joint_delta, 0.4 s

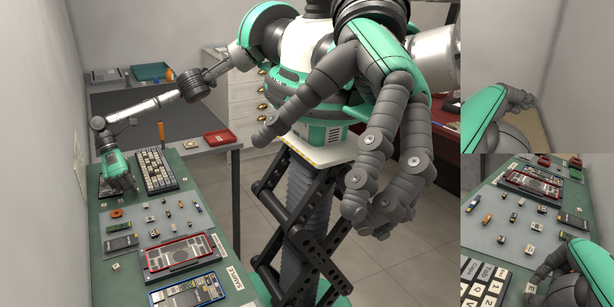R joints 48 32 -46 51 93 -88 -74, 474 -225 36, -31 4 -95, 11 99 0, 3, tips 15 34 125, 16 59 126, 6 44 68, -10 41 60, -21 40 55. L joints 51 125 -28 131 -112 75 -46, 377 497 500, 73 6 -68, 4 -100 -5, 96, tips 15 12 123, 21 -106 124, 4 -106 125, -13 -107 122, -28 -104 102. Torso joints 381. Base. Camera 504 666 626, -33 -81 -49, -92 38 -2

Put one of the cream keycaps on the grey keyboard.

R426615535656534470510497t501507498i501494498m500500500r500500500l500500500 L499500500500500500500500 B500500500
